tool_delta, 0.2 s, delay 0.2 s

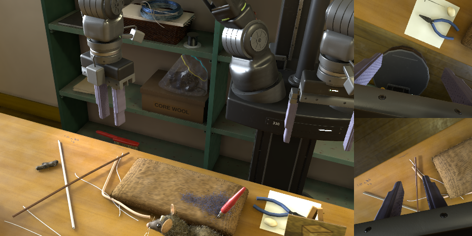R -135 496 748, 1 100 1, 81 0 -59, 36. L 304 485 658, 0 100 0, -98 0 20, 110. Camera 1526, 1 56 83, 100 -3 0

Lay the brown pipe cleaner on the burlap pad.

R430494547501499521484 L500500500
